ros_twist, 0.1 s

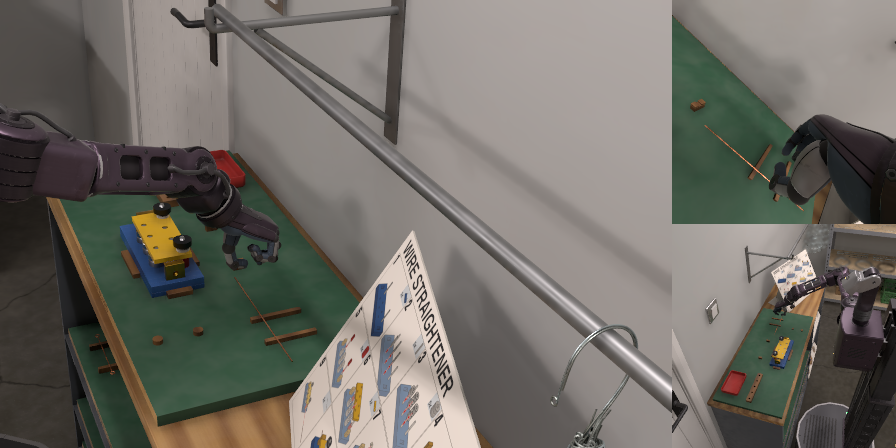R 454 -397 112, 0 1 -100, 100 -3 0, 5, tips 15 27 91, 15 52 92, 5 37 62, -8 34 56, -18 33 50. Base. Camera -47 -1505 841, 44 76 -47, 87 -48 3

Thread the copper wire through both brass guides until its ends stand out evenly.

twist: {linear: {x: 0.016, y: -0.139, z: -0.147}, angular: {x: -0.03, y: -0.01, z: -0.22}}
gripper: {position: 0.004}
thumb: {thumb_x: 0.000, thumb_y: 0.000, thumb_z: 0.000}
index: {index_x: 0.000, index_y: 0.000, index_z: 0.000}
middle: {middle_x: 0.000, middle_y: 0.000, middle_z: 0.000}
ring: {ring_x: 0.000, ring_y: 0.000, ring_z: 0.000}
little: {little_x: 0.000, little_y: 0.000, little_z: 0.000}
cmd_vel: {linear: {x: 0.000, y: 0.000}, angular: {z: 0.00}}
